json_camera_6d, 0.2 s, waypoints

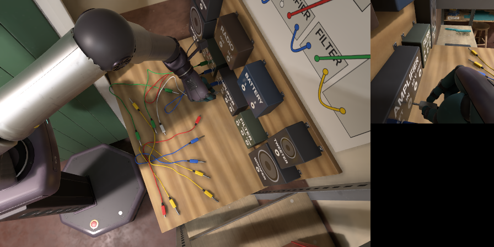R 100 -109 854, 56 11 82, 24 93 -29, 0, tips 17 37 124, 16 57 125, 6 45 62, -10 43 56, -22 42 51. Base. Camera 892, 4 -30 -95
{"arm": {"position": [0.100, -0.109, 0.854], "rotation": [0.791, -0.361, -0.494, 0.241, 0.926, -0.291], "gripper": 0.000, "thumb": [0.017, 0.037, 0.124], "index": [0.016, 0.057, 0.125], "middle": [0.006, 0.045, 0.062], "ring": [-0.010, 0.043, 0.056], "little": [-0.022, 0.042, 0.051]}, "base": [0.000, 0.000, 0.000]}

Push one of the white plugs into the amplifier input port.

{"arm": {"position": [0.110, -0.113, 0.855], "rotation": [0.802, -0.359, -0.478, 0.241, 0.926, -0.291], "gripper": 0.000, "thumb": [0.016, 0.045, 0.121], "index": [0.017, 0.048, 0.122], "middle": [0.006, 0.045, 0.062], "ring": [-0.010, 0.044, 0.056], "little": [-0.021, 0.041, 0.052]}, "base": [0.000, 0.000, 0.000]}
